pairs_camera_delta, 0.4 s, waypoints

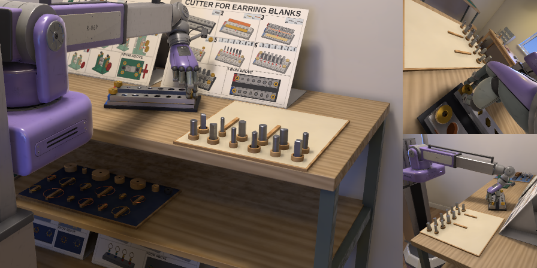R -32 -120 1862, 0 94 34, 27 32 -91, 18, tips 14 31 122, 25 64 123, 5 64 123, -7 29 64, -17 31 56. Base. Camera 626, 1 -93 -37

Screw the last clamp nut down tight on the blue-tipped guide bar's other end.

position x=-1 y=+1 z=+0 rotation rx=+0.2 ry=-22.4 rz=-8.5 grip=+4 thumb thumb_x=+0 thumb_y=-1 thumb_z=-1 index index_x=+0 index_y=+2 index_z=+0 middle middle_x=+0 middle_y=+3 middle_z=+0 ring ring_x=+0 ring_y=+0 ring_z=-1 little little_x=+1 little_y=+0 little_z=+0 | base forward=+0 left=+0 turn_left=+0.0
